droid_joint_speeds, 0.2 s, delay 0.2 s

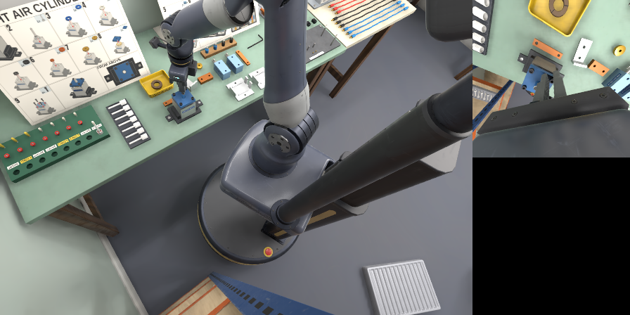R joints 5 30 105 1 46 -28, 432 -28 897, 0 1 -100, 38 -93 -1, 12. Torso joints 490. Base. Camera 75 399 1608, 10 -40 -91, -85 -51 13

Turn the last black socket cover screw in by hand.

[0.13, -0.08, 0.12, 0.00, -0.04, -0.13, 0.89, 0.000, 0.000, 0.000, 0.00]
